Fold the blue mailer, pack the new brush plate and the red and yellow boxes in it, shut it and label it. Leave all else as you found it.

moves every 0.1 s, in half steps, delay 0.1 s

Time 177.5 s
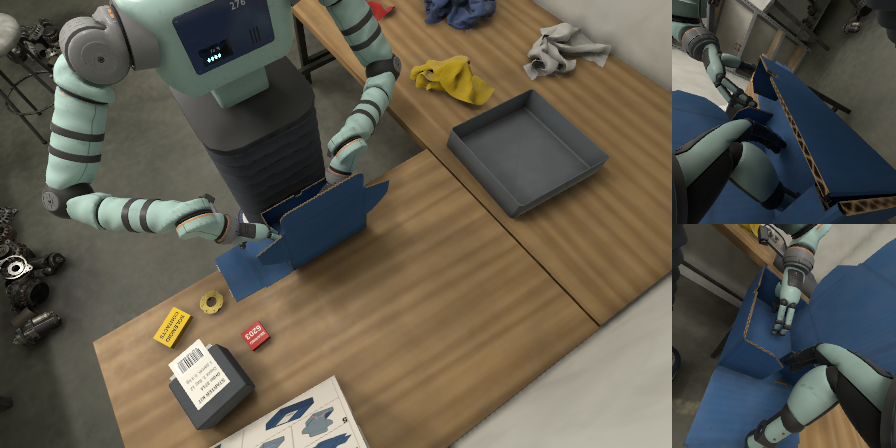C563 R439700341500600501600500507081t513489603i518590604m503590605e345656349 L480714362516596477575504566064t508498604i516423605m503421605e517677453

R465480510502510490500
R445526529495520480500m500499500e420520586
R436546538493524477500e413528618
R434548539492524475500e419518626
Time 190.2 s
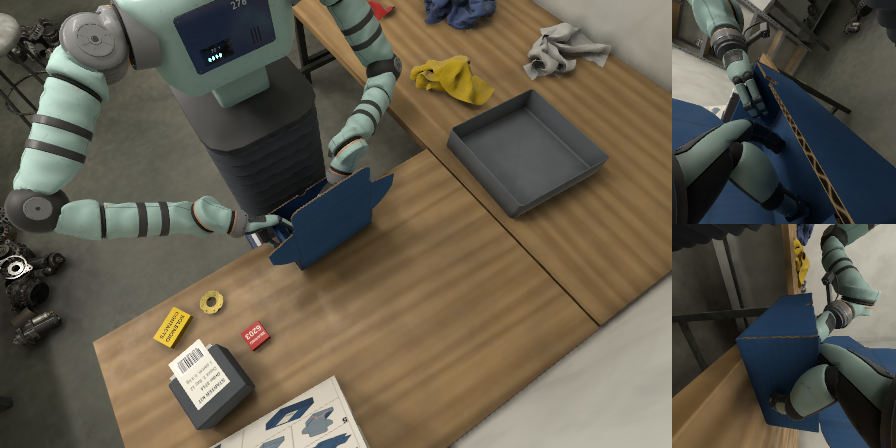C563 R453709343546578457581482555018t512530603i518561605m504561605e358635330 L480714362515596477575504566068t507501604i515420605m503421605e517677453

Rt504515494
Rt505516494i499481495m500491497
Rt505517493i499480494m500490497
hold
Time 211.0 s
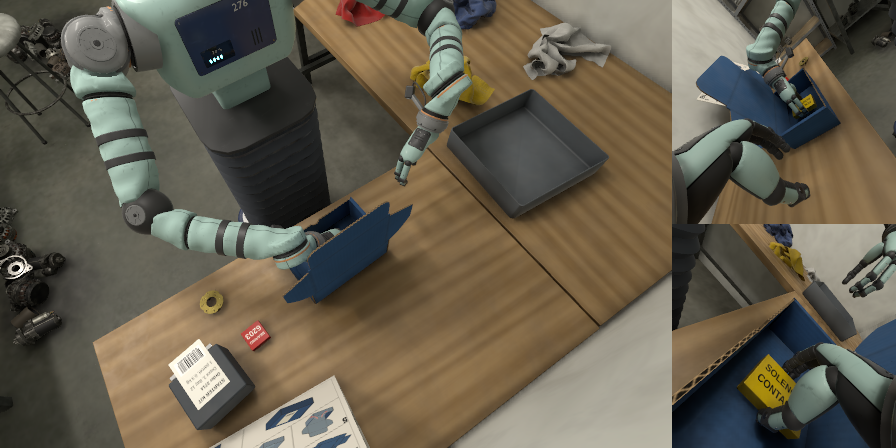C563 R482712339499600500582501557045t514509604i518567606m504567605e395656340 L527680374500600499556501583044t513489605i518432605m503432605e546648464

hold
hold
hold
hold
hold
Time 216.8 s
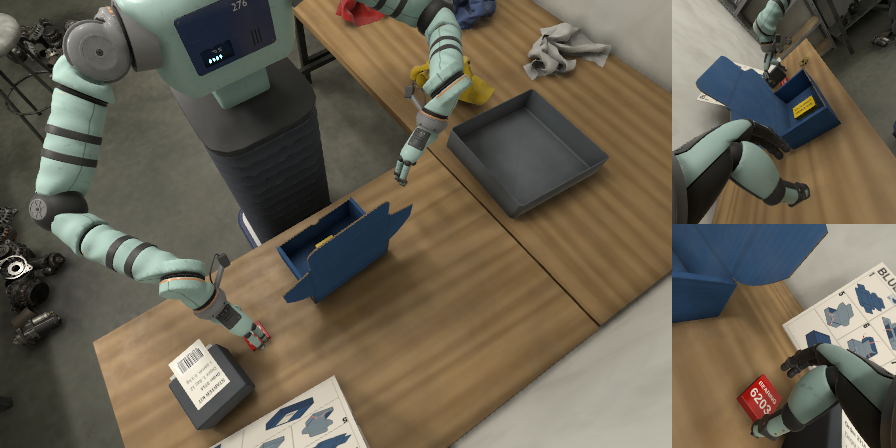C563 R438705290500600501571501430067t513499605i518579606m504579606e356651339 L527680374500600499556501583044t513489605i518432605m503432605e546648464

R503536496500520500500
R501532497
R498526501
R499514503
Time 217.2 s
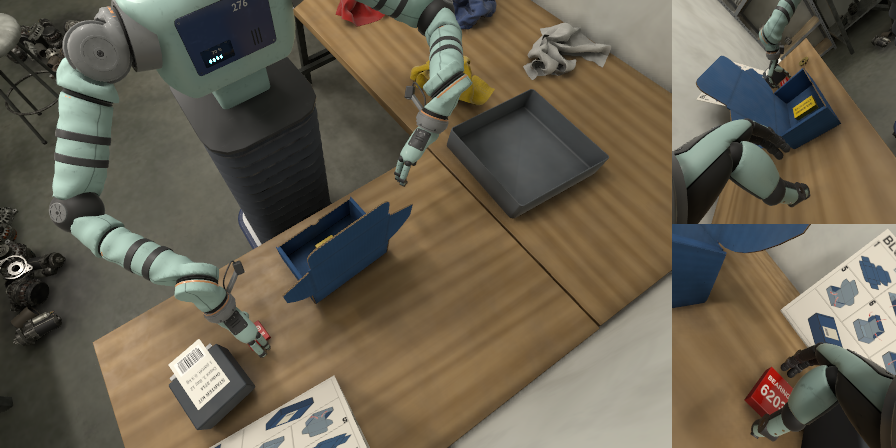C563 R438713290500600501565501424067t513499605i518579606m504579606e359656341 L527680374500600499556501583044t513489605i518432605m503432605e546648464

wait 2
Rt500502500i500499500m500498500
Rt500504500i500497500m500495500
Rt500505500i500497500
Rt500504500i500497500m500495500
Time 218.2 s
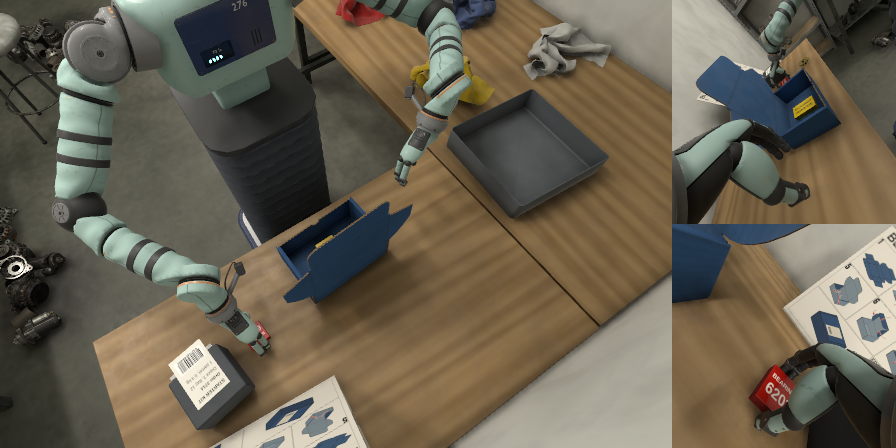C563 R439714290500600501565501424053t513507605i518574606m504570606e359656341 L527680374500600499556501583044t513489605i518432605m503432605e546648464

Rt500504500m500495500
Rt500504500i500496500m500494500
Rt500499500i500496500m500500499
Ri500496500
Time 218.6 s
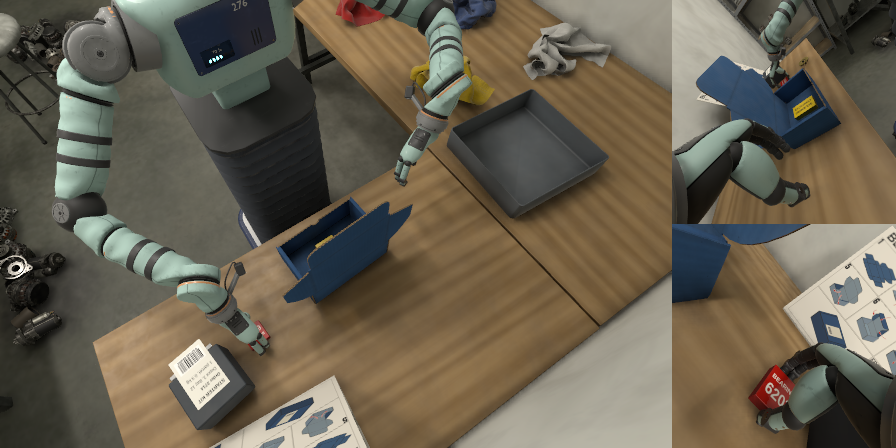C563 R439714290500600501565501424047t513509605i518569606m504566606e359656341 L527680374500600499556501583044t513489605i518432605m503432605e546648464

Ri500495500
Ri500495500
Rt500503500i500499500
Rt500508499i500498499m500498500
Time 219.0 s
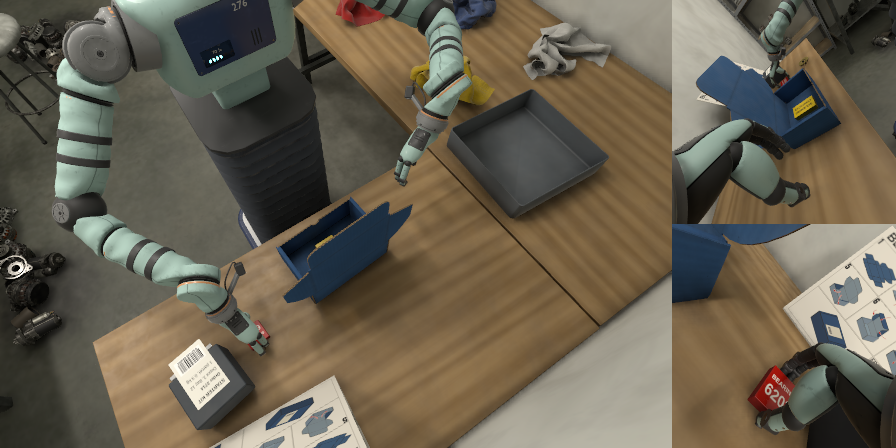C563 R439714290500600501565501424047t513507605i518565606m504567605e359656341 L527680374500600499556501583044t513489605i518432605m503432605e546648464

Rt500512499i500495499m500497500
Rt500512499i500493499
Rt501511499i500491499m500495499
Rt501511499
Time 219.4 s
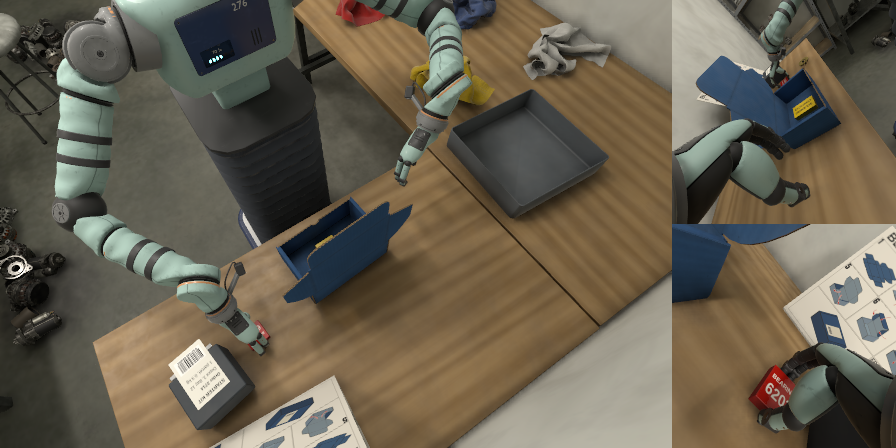C563 R439714290500600501565501424044t513510604i518566605m504567605e359656341 L527680374500600499556501583044t513489605i518432605m503432605e546648464

hold
Rt501512499
hold
R498494501
R498482501
R499468503
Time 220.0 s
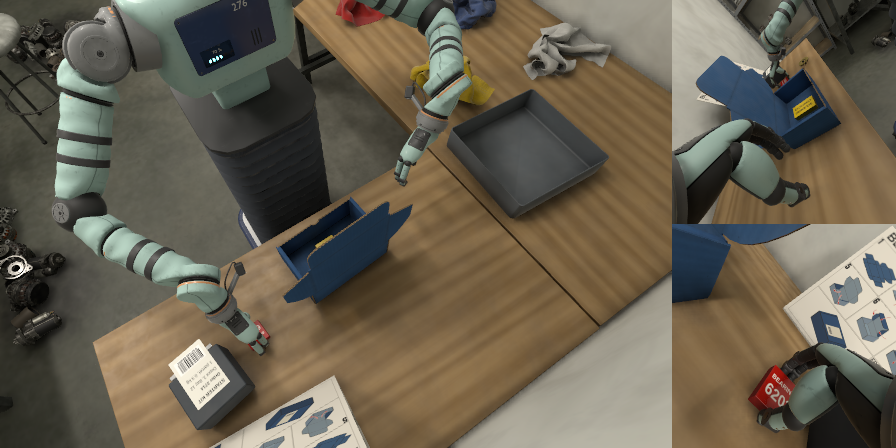C563 R438713290500600501565501424044t513509604i518565605m504566605e358655341 L527680374500600499556501583044t513489605i518432605m503432605e546648464

R503464510
R508464521500502500500
R518462540
R526460558
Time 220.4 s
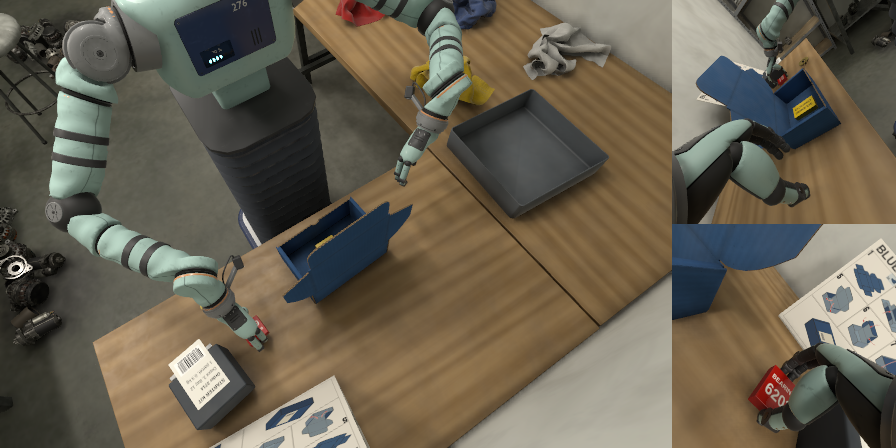C563 R440706293500600501564501423044t513509604i518565605m504566605e357654340 L527680374500600499556501583044t513489605i518432605m503432605e546648464

R533456568500502500500
R539454575
R545454574500502500500
R550458571
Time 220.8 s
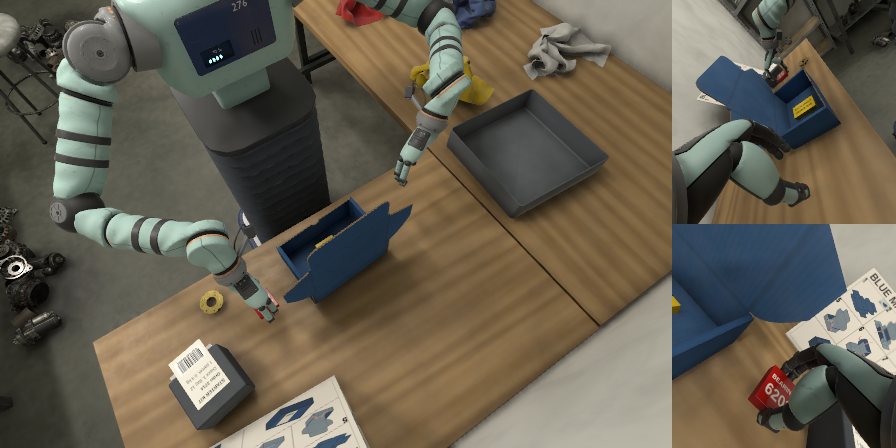C563 R448697308500600500563500422044t513509604i518565605m504566605e361656341 L527680374500600499556501583044t513489605i518432605m503432605e546648464

R558466569500502500500
R564478567500502500500
R567492563
R570506561500502500500
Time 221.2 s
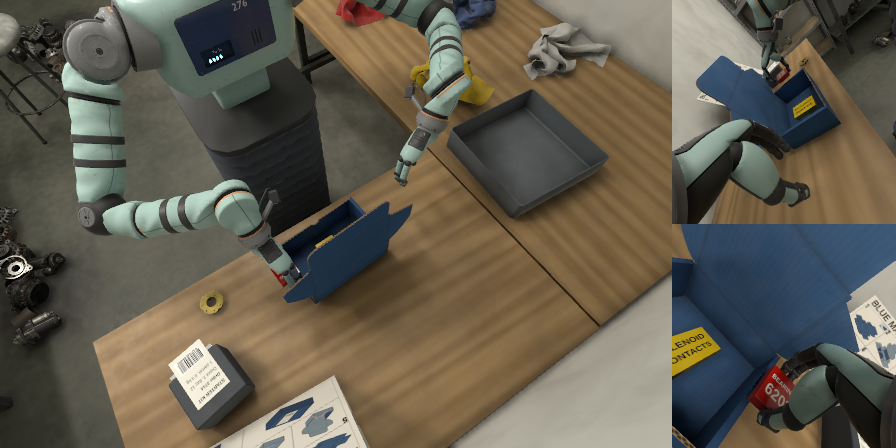C563 R462691323500600500562500421044t513509604i518565605m504566605e376661342 L527680374500600499556501583044t513489605i518432605m503432605e546648464

R571518559
R570526557502502499500
R568530556
R565532555e565510528
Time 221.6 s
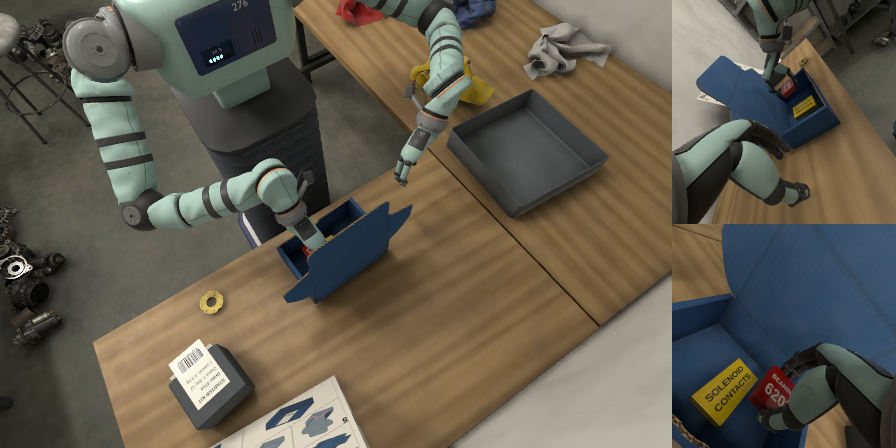C563 R478696335500600501560501420044t513509604i518565605m504566605e392666348 L527680374500600499556501583044t513489605i518432605m503432605e546648464

R558532550499502498500e560504526
R549528541
R536526532
R521524521
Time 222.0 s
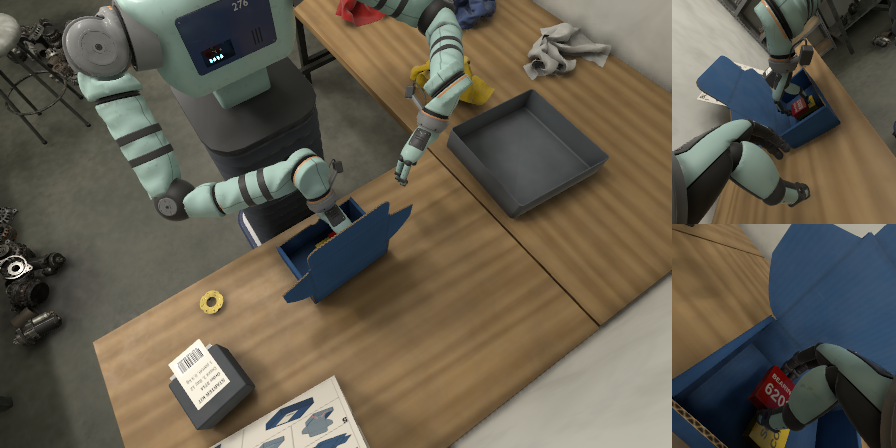C563 R491704346500600500560500420044t513509604i518565605m504566605e404667354 L527680375500600499556501583044t513489605i518432605m503432605e546648464

R512526512
R505528506
R503526505
R502520504
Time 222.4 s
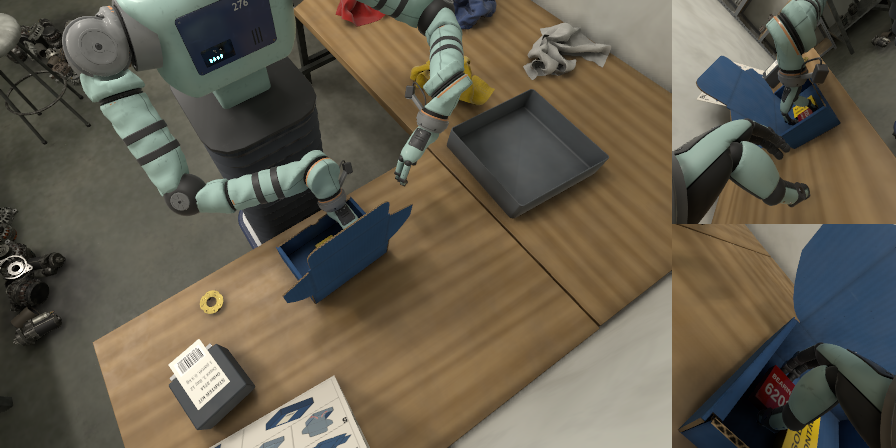C563 R494711348500600500560500420044t513509604i518565605m504566605e406668356 L527680374500600499556501583044t513489605i518432605m503432605e546648464

R499508503
hold
hold
hold
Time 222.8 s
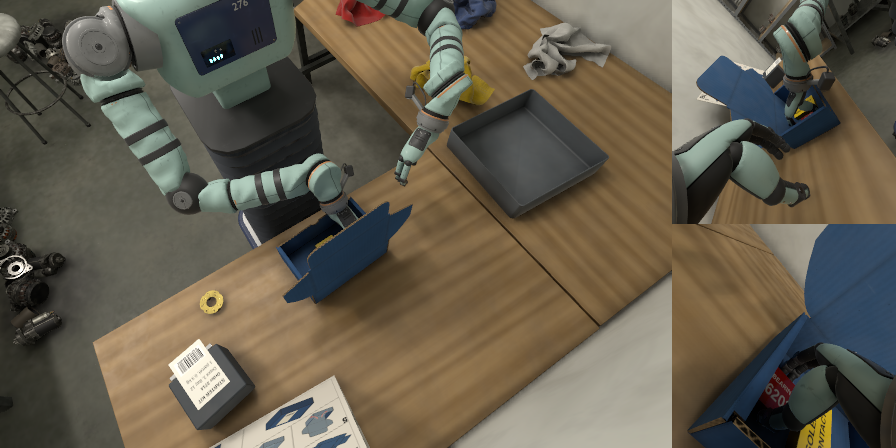C563 R495713348500600500560500420044t513509604i518565605m504566605e406668357 L527680374500600499556501583044t513489605i518432605m503432605e546648464

hold
Rt502512499i499492499
R496496500
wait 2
R497498499
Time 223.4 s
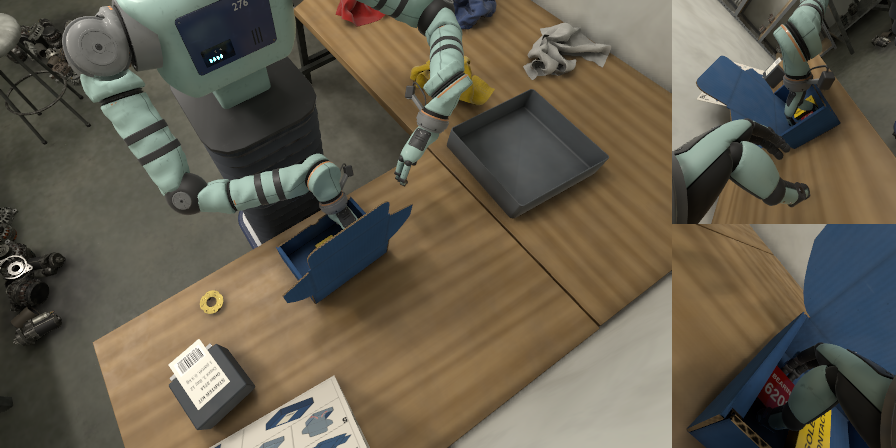C563 R494713348500600500560500420044t514509604i517565605m504566605e406668356 L527680374500600499556501583044t513489605i518432605m503432605e546648464

hold
Rt500506500i500496500m500498500
Rt499500500i500499500m500499500
Rt500499500i500501500m500501500
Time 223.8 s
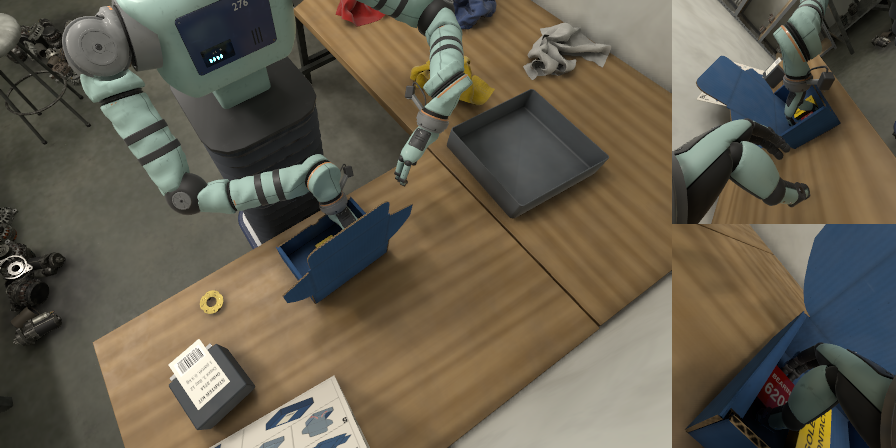C563 R494713348500600500560500420045t514509605i518566606m504566605e406668356 L527680374500600499556501583044t513489605i518432605m503432605e546648464

Rt500499500i500502500m500502500
Rt500498500i500503500m500503500
Rt500497500i500503500m500503500
Rt500493500i500509500m500509500
Rt499494500i500509500m500509500
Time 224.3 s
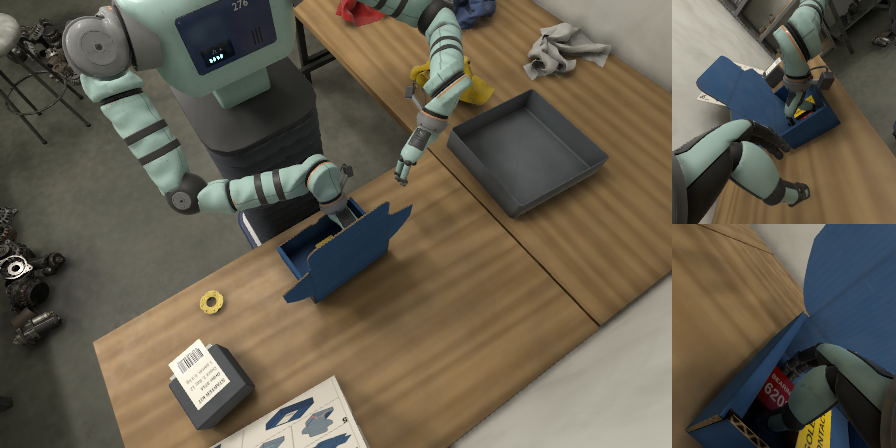C563 R494713348500600500560500420052t514505605i518569606m504569605e406668356 L527680375500600499556501583044t513489605i518432605m503432605e546648464

Rt499496500
Rt499499500
hold
hold
R498488501
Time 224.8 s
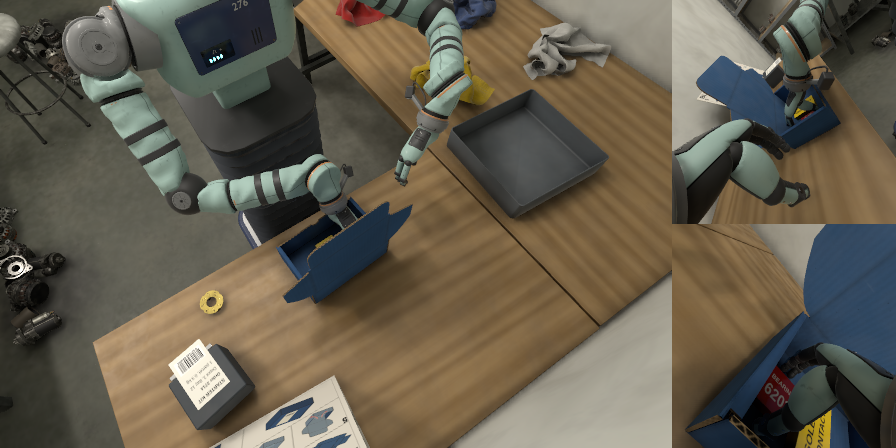C563 R494713348500600500560500420064t513501605i518578606m504577605e406668356 L527680374500600499556501583044t513489605i518432605m503432605e546648464

R498470501
R493460499e499494489
R486460494e493492486
R472460483500498500500t500499500i500501500m500501500e478496482
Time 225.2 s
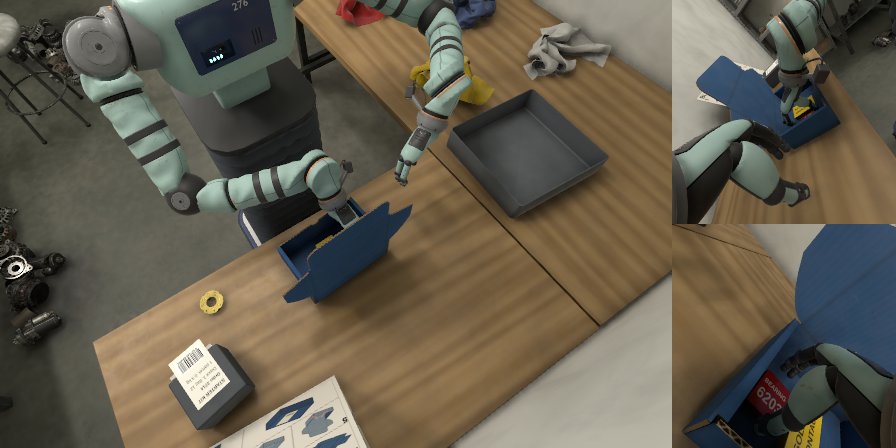C563 R494707348500600500560500420064t513501605i518578606m504577605e405667355 L527680375500600499556501583044t513489605i518432605m503432605e546648464

R449460469500496500500e455496473
R433464459500494500500t500499500i500501500m500502500e439494466
R424462455500494500500e430490465
R420462455500494500500t500499500i500502500m500502500e424486468
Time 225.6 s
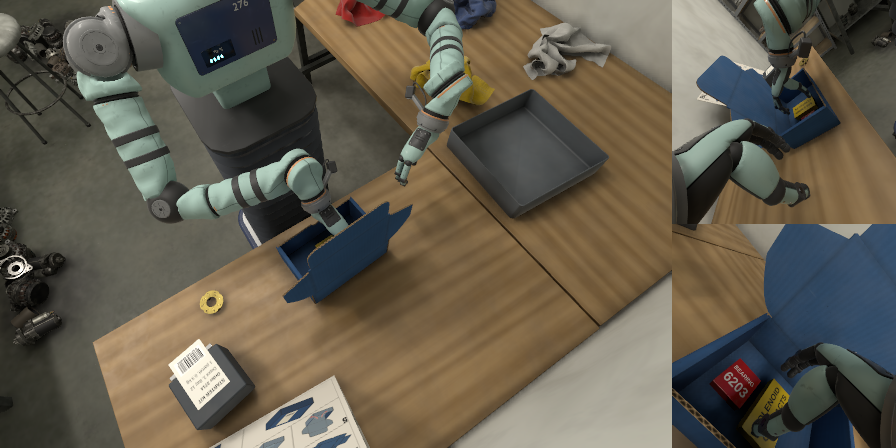C563 R482699340501600500562500422067t513500605i518578606m503579605e391666348 L527680374500600499556501583044t513489605i518432605m503432605e546648464

R417466458501492502500e421480470
R415472459501492502500t500498500e416476474
R412478461500494500500t500499500m500501500e410474480
R410486462500494500500t500499500i500501500m500502500
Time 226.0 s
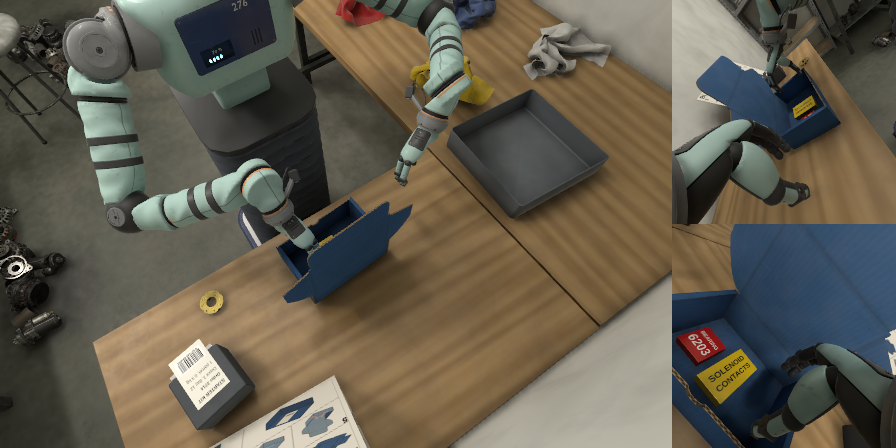C563 R464692331500600500567500426070t513498605i518580606m503580605e372661342 L527680374500600499556501583044t513489605i518432605m503432605e546648464

R409498464501494502500t500499500
R409510464501494502500i500502500
R410516466500494500500t500499500
R411520468500494500500t500499500m500501500
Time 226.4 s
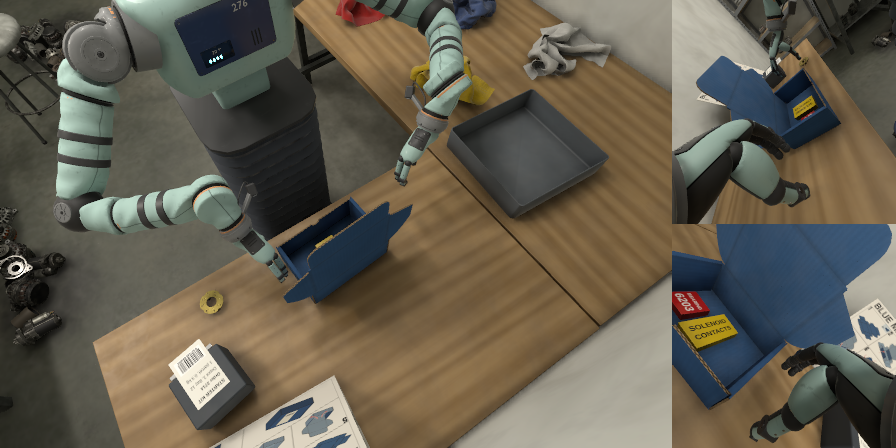C563 R444693323500600501570500429073t513497604i518582606m503582605e350654344 L527680374500600499556501583044t513489605i518432605m503432605e546648464

R410522466500494500500t500499500
R412520465500494500500t500499500i500501500m500502500
R413518467500494500500t500499500
R421516470498494501500m500501500
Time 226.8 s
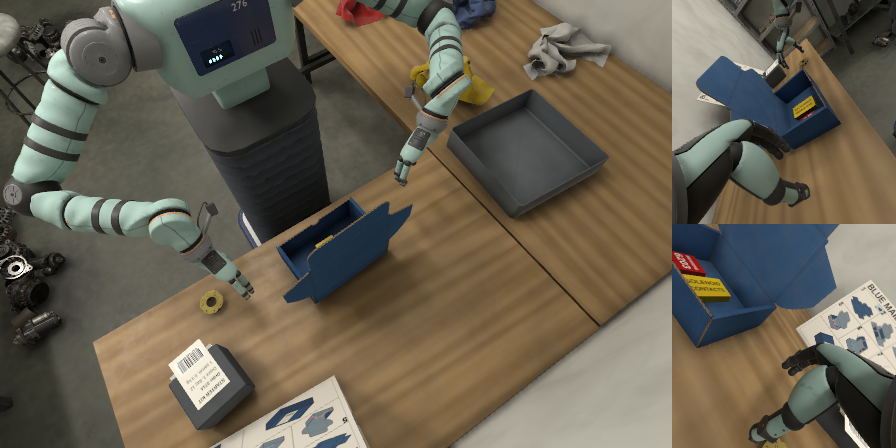C563 R424698315501600501574500433075t513496604i518583606m503583605e333644349 L527680374500600499556501583044t513489605i518432605m503432605e546648464

R434514474498496501500
R456508484501498502500
R481502494
hold
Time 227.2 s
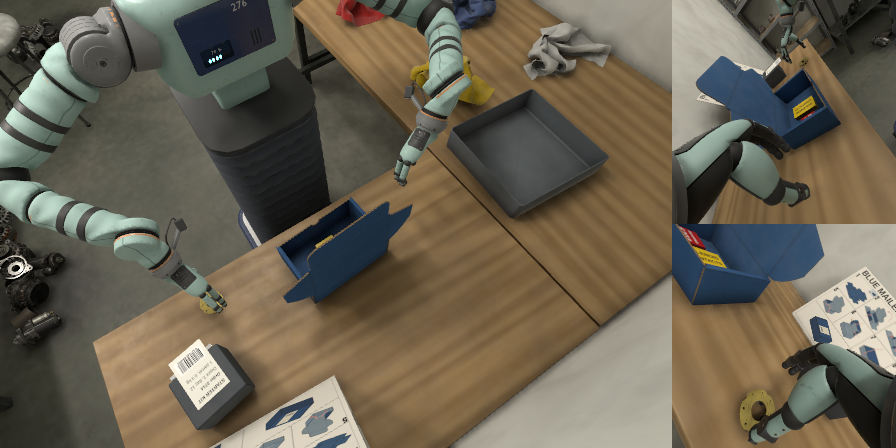C563 R412701310500600500576500435076t512495604i518584606m503584605e327638351 L526680374500600499556501583044t513489605i518432605m503432605e546648464

hold
hold
hold
hold
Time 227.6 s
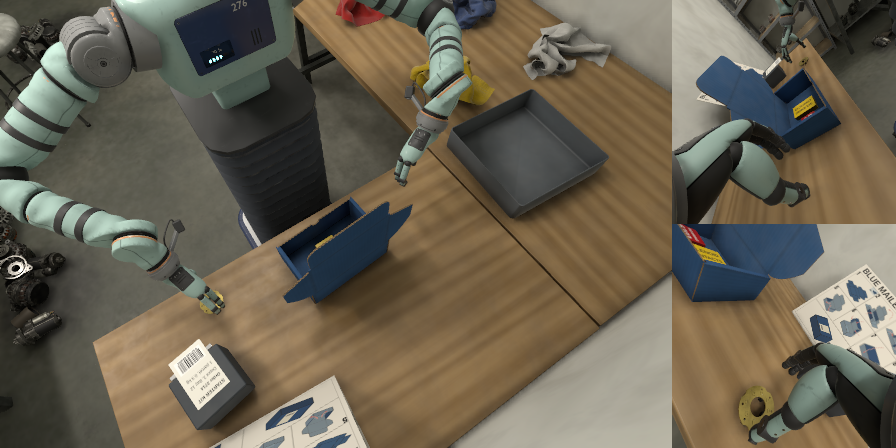C563 R412701310500600501576501435076t512495604i518584606m503584605e327638351 L526680374500600499556501583044t513489605i518432605m503432605e546648464

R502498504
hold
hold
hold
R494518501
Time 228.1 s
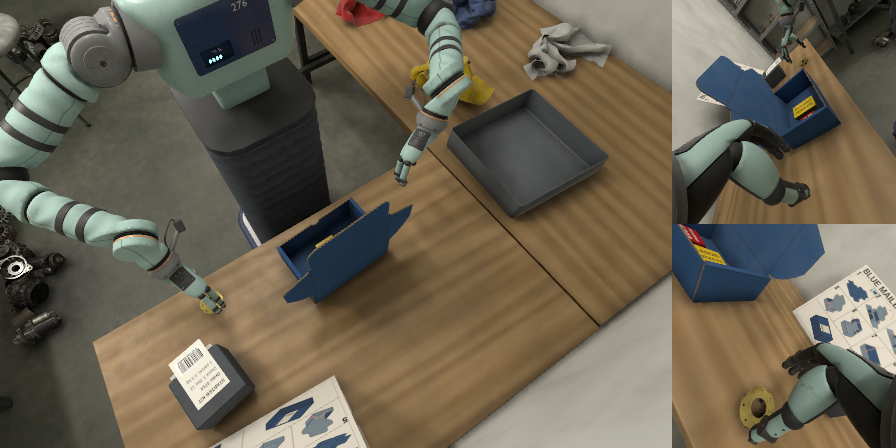C563 R412701310500600501576501435076t512495604i518584606m503584605e327639351 L527680374500600499556501583044t513489605i518432605m503432605e546648464

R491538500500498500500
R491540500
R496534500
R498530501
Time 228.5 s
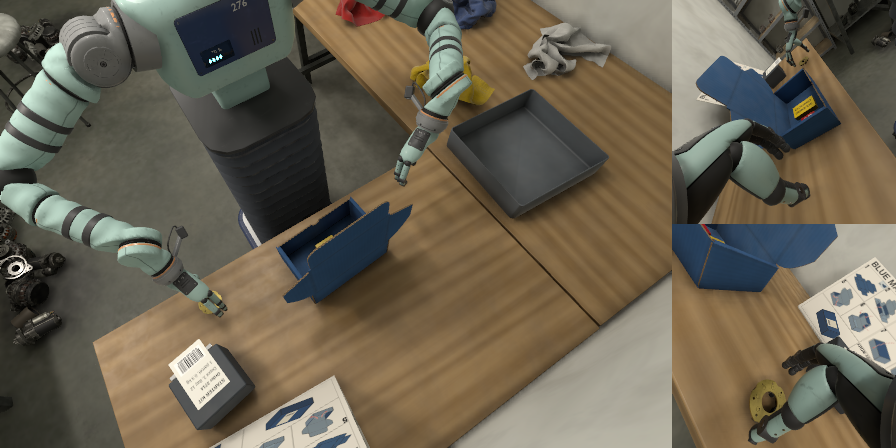C563 R410710310500600501576501435076t512495604i518584606m503584605e328643352 L526680374500600499556501583044t513489605i518432605m503432605e546648464

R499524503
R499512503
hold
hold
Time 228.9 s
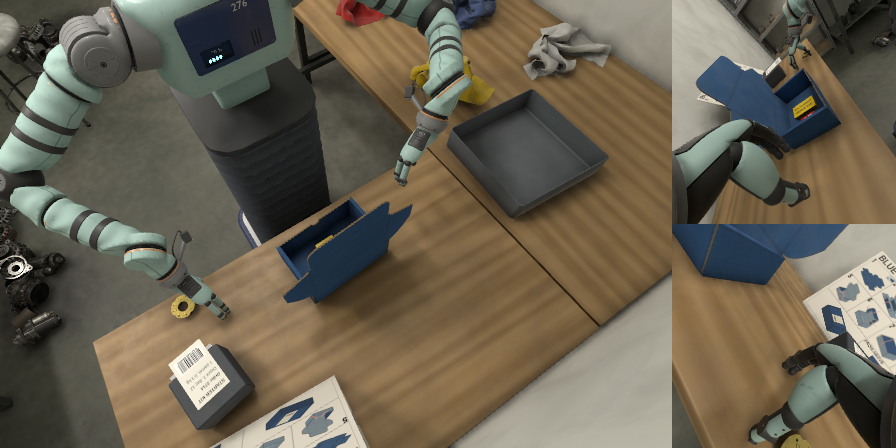C563 R410714310500600501576501435076t512495604i518584606m503584605e329646353 L527680374500600499556501583044t513489605i518432605m503432605e546648464

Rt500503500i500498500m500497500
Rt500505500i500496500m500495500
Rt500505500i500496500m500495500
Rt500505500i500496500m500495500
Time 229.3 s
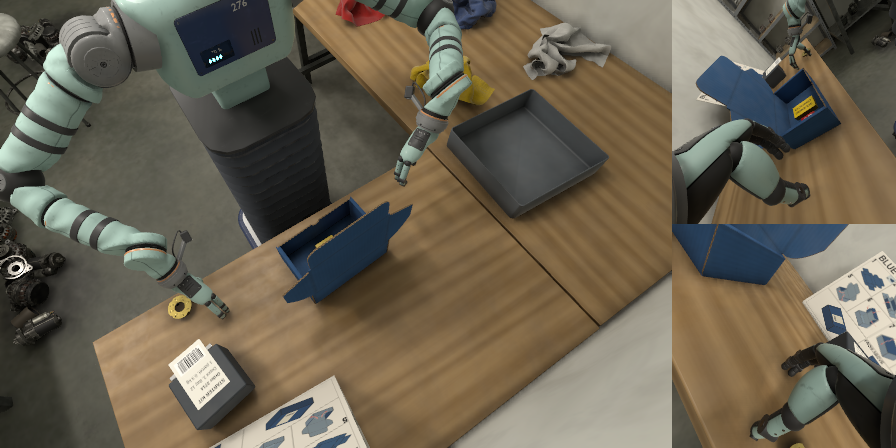C563 R410714310500600501576501435068t513499605i518580606m503579605e329646353 L527680374500600499556501583044t513489605i518432605m503432605e546648464

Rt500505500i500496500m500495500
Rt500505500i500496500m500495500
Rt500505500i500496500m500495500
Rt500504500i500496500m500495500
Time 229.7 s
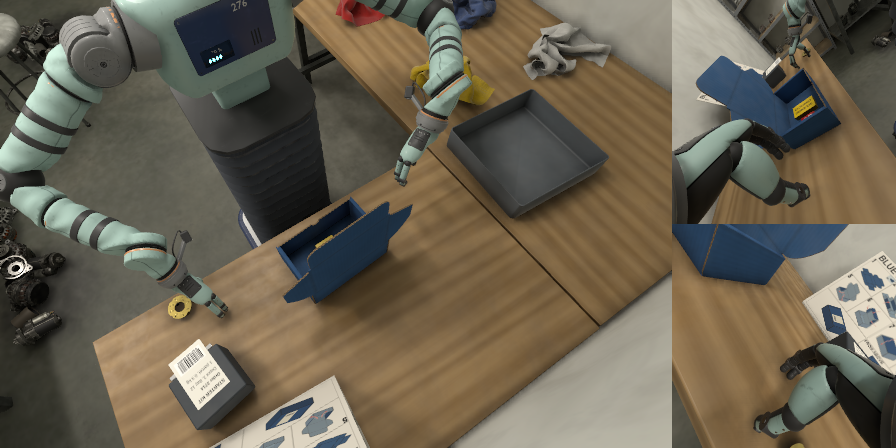C563 R410714310500600501576501435057t513505605i518575606m504574605e329646353 L526680374500600499556501583044t513489605i518432605m503432605e546648464

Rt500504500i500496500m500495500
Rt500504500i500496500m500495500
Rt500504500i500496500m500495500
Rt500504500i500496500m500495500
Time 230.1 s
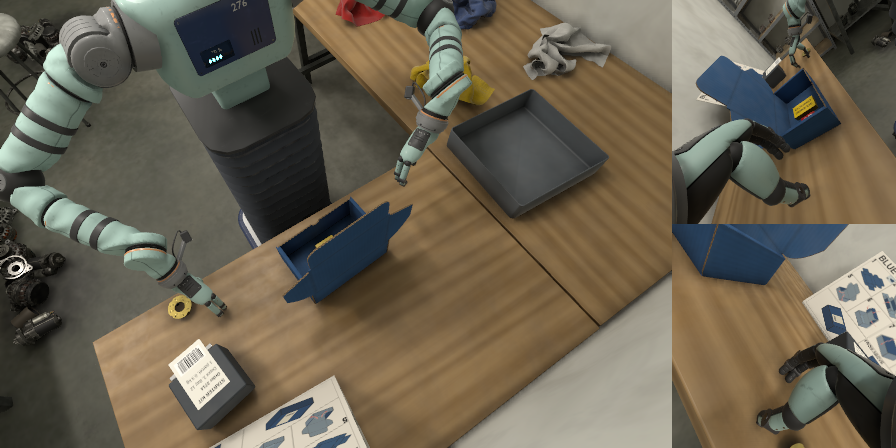C563 R410714310500600501576501435047t513510605i518570606m504567605e329646353 L527680374500600499556501583044t513489605i518432605m503432605e546648464

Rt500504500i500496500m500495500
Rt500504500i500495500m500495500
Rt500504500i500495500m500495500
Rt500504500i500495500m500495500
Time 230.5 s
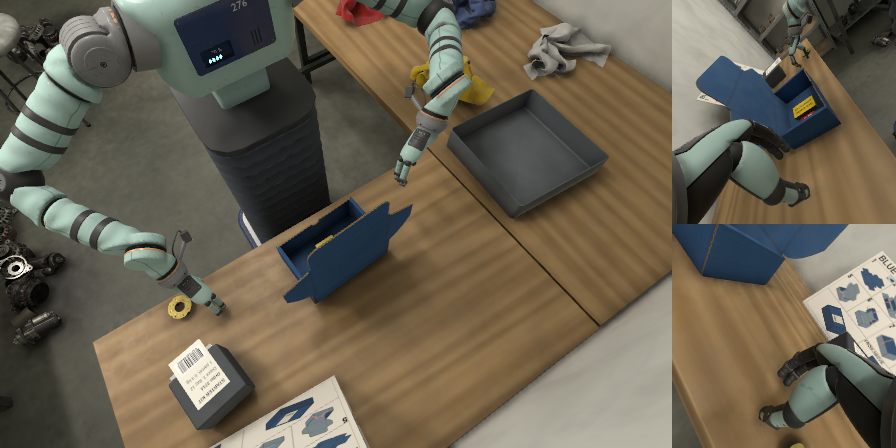C563 R410714310500600501576501435037t513514605i518565606m504561605e329646353 L527680374500600499556501583044t513489605i518432605m503432605e546648464

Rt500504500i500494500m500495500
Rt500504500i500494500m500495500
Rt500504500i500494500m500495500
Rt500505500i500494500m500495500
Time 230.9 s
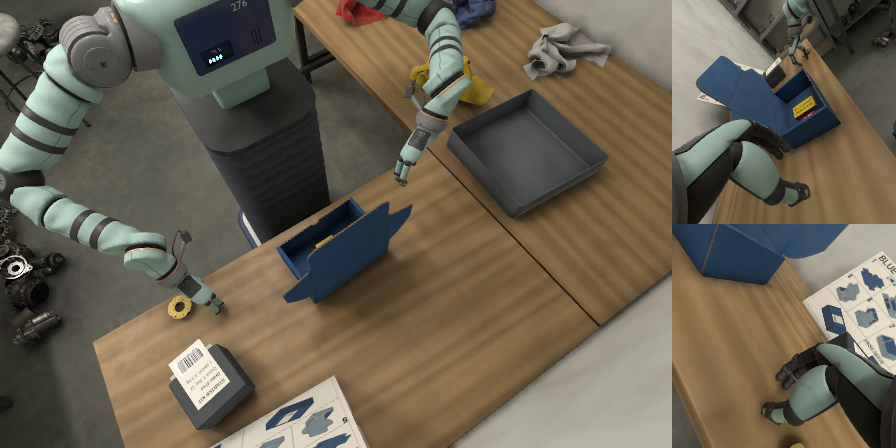C563 R410714310500600501576501435025t513519605i518558606m504555605e329646353 L527680374500600499556501583044t513489605i518432605m503432605e546648464

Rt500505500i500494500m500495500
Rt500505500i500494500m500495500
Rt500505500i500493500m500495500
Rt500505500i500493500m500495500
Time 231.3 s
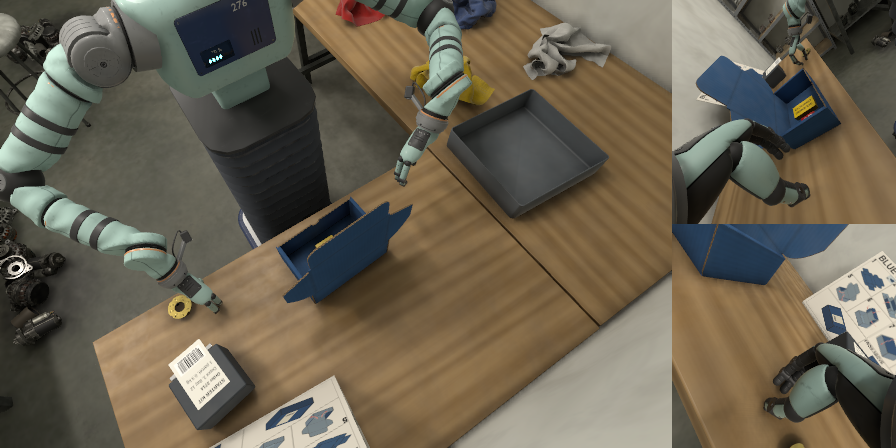C563 R410714310500600501576501435013t513524605i518550606m504549605e329646353 L527680374500600499556501583044t513489605i518432605m503432605e546648464

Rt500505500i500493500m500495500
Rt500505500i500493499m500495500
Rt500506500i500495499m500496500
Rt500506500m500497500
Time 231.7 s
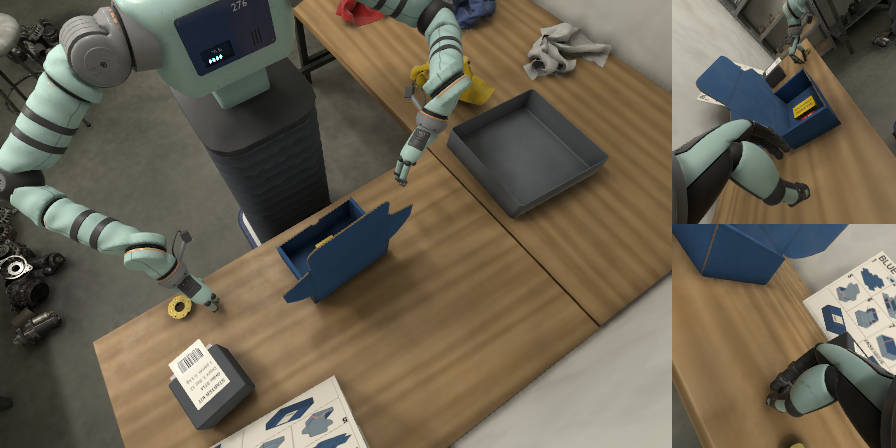C563 R410714310500600501576501435000t513530605i518542605m504543605e329646353 L527680374500600499556501583044t513489605i518432605m503432605e546648464

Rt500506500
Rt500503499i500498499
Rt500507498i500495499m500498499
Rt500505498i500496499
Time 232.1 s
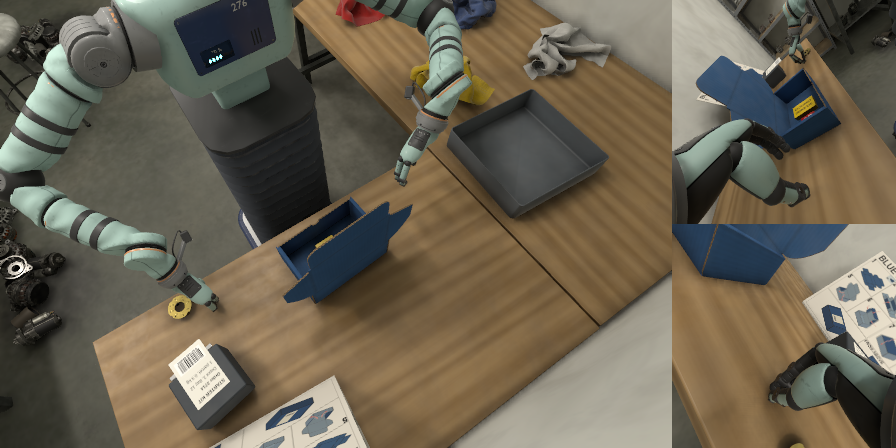C563 R410714310500600501576501435000t513534605i518542605m504542605e329646353 L527680374500600499556501583044t513489605i518432605m503432605e546648464

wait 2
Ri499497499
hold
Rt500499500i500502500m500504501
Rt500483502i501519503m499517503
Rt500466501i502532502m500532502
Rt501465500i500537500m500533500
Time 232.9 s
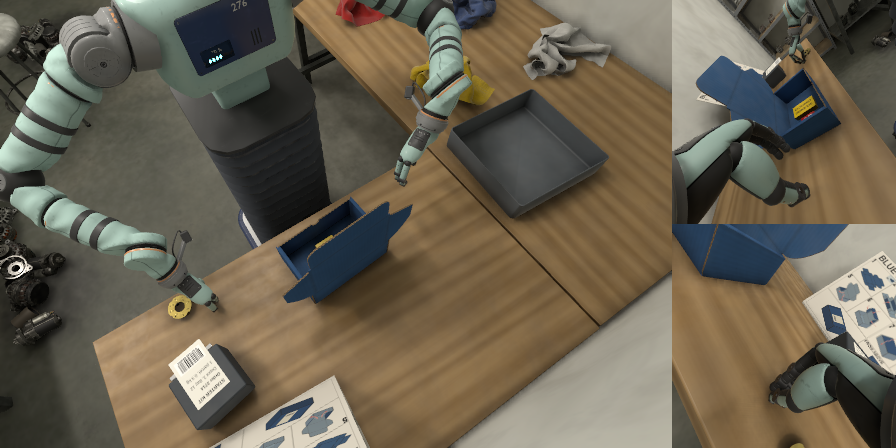C563 R410714310500600501576501435011t512526606i518549607m503550607e329646353 L526680374500600499556501583044t513489605i518432605m503432605e546648464

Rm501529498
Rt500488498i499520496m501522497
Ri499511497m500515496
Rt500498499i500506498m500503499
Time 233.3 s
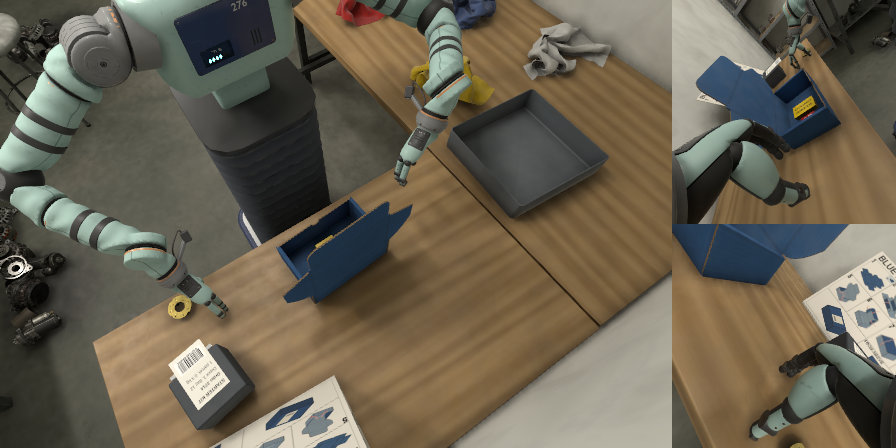C563 R410714310500600501576501435074t513496605i518579607m504585605e329646353 L527680374500600499556501583044t513489605i518432605m503432605e546648464

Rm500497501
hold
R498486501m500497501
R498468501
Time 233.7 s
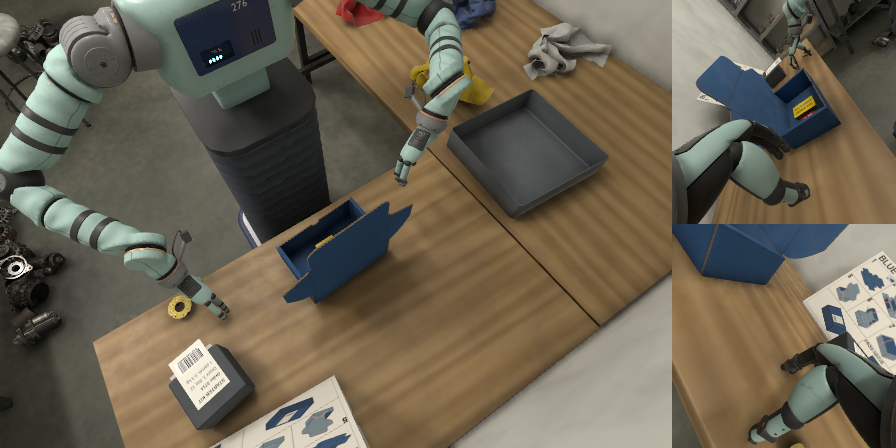C563 R410714310500600501576501435075t513495604i518580607m504585605e329645353 L526680374500600499556501583044t513489605i518432605m503432605e546648464

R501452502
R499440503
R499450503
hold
